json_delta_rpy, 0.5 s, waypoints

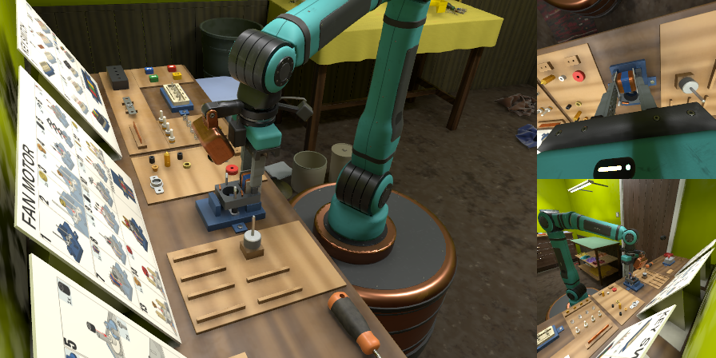R 564 140 80, -1 -8 -100, 16 98 -8, 33. Camera 964 728 565, -49 -66 -57, -82 56 7

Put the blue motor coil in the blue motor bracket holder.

{"arm": {"position": {"x": -0.1, "y": 0.1, "z": -4.0}, "rotation": {"roll": 1.6, "pitch": -0.2, "yaw": 0.0}, "grip": 0.20}}
